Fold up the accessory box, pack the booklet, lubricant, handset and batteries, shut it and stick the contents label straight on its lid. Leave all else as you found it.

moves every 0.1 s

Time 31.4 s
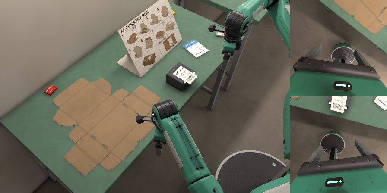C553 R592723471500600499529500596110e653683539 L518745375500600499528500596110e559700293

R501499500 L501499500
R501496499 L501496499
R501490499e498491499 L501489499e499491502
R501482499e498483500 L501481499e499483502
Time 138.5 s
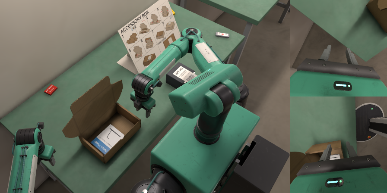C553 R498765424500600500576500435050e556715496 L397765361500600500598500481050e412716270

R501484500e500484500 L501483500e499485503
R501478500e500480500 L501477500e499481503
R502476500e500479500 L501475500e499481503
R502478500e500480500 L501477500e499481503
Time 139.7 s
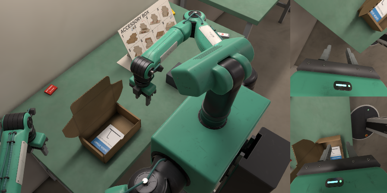C553 R497740424500600500576500435050e556690496 L396740361500600500598500481050e412692270

R501479500e500480500 L502478500e499479502
R501480500e500481500 L502480500e499481502
R502483500e501484500 L502483500e500484502
R502488500e501486500 L501488500e500485502
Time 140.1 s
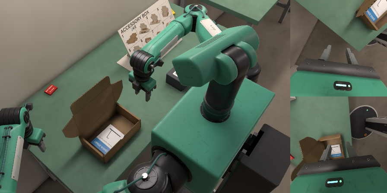C553 R497732424500600500576500435050e556682496 L397732361500600500598500481050e412683270

L501494500
R501499500
hold
hold
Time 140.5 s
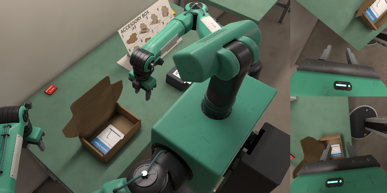C553 R497731424500600500576500435050e556680496 L396731361500600500598500481050e412681270

hold
B501500499
B506499493
B516498481
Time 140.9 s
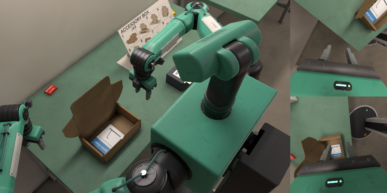C553 R498730426500600501575500434050e556680497 L396730364500600501598500480050e410681272

B528497468
B538496457
B544495448
B548494443
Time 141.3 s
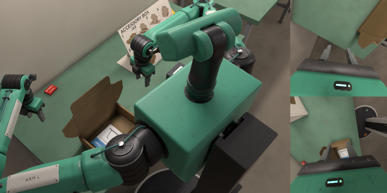C553 R498731447500600500565500424050e566680507 L388731400500600500594500466050e393681302

B549494443
B547494445
B541495451
B534496460
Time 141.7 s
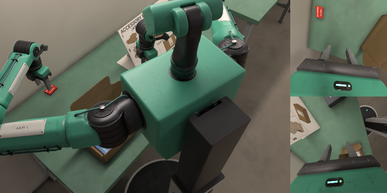C553 R502731470500600500552500415050e579680518 L387731440500600500588500452050e375681344

B524497473
B512499486
hold
hold
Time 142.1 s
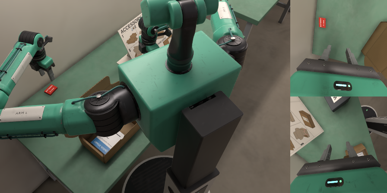C553 R504730474500600500549500413050e583680522 L388730449500600500586500449050e371681358

hold
hold
hold
hold
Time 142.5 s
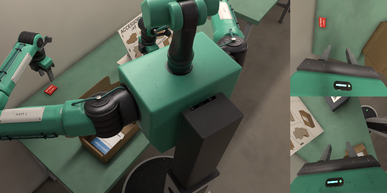C553 R504731475500600500549500413050e583680522 L388731450500600500586500449050e371681358

hold
hold
hold
L493520514500479500504
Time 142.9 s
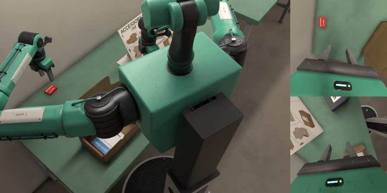C553 R504730474500600500549500413050e583680522 L387731450500600500588500452050e371681358

L485542529500458500509
L482551534500450500500
L482551534500449500505
L483550533500449500500e510524535
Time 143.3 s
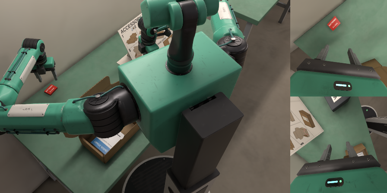C553 R504731475500600500549500413050e583680522 L379753464501600499597500524064e373691370

L483549532500449500505e512523537
L482548532500450501500e515524537
L484545529500455501500e517524536
L490529519501471501500
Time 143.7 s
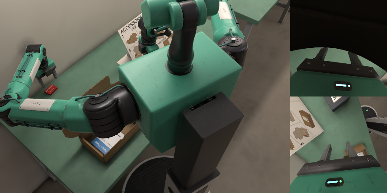C553 R504731474500600500549500413050e583680522 L372773477501600499560501580069e379701385

L497511508501487501500
L500500501
hold
hold
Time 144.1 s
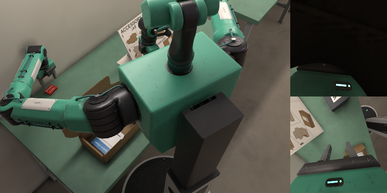C553 R504731474500600500549500413050e583680522 L371774478500600499556500583069e381702387

hold
L495519498500495500518
L491537496500491500510
L493538495500494500500
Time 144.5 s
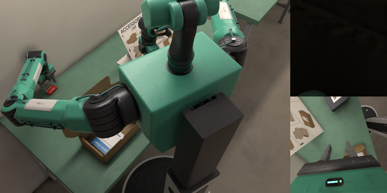C553 R504731474500600500549500413050e583680522 L369782478500600499550500587069e382706388

L497527497
L500514499
hold
hold
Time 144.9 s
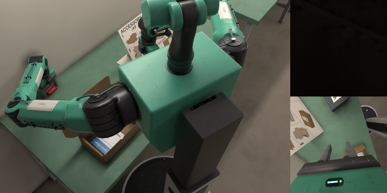C553 R504731474500600500549500413050e583680522 L368790477500600500549500587079e384709389

L501498499500500500485
hold
hold
L501499500500499500483
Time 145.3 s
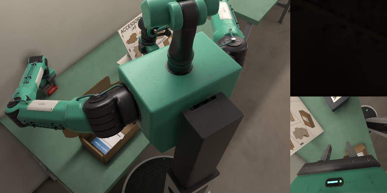C553 R504731474500600500549500413050e583680522 L368790477500600499549500587059e384709389

hold
hold
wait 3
L501478499
L501457499e490481494
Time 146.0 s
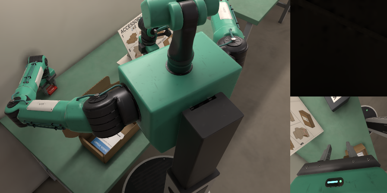C553 R504731474500600500549500413050e583680522 L368790477500600499548500588059e383708389

L500446496e488477491
L501448491500501500500e489479488
L500447484e488478482
L499448477e488479478
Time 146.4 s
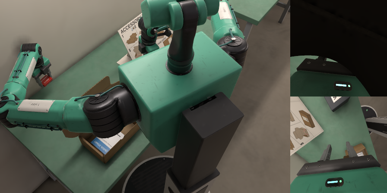C553 R504731474500600500549500413050e583680522 L368765474500600500549500587059e377698381

L498448474e489479476
L499447474e491480477
L499447474e492479478
L499447474
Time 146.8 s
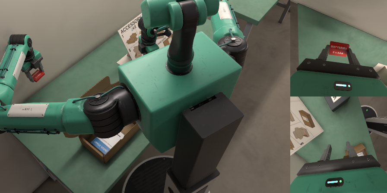C553 R504731474500600500549500413050e583680522 L367743463500600500549500587059e373689370

L499447473
L499447473
L499446473
L499447473
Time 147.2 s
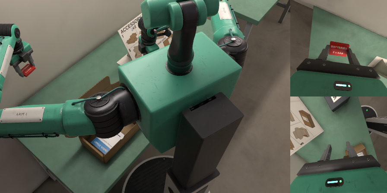C553 R504731474500600500549500413050e583680522 L366720452500600500549500587059e371681360

L499447473
L499447474e499482486
L500448475e499478489
L500453477e499476489
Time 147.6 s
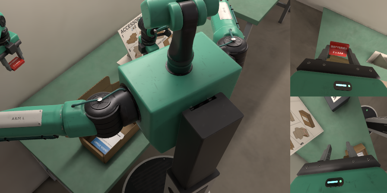C553 R504731474500600500549500413050e583680522 L365698440500600500548500587059e370672352

L500469485
L501487494
L502497499
hold
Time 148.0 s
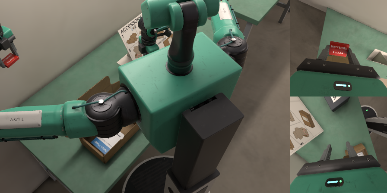C553 R504731474500600500549500413050e583680522 L365690436500600500548500587059e370668350

hold
hold
hold
hold
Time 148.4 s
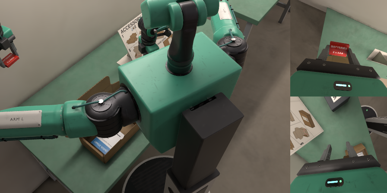C553 R504731474500600500549500413050e583680522 L365690436500600500548500587059e370668350

B501497502
B502489507
B504478514
L504497502500500501500 B506467522
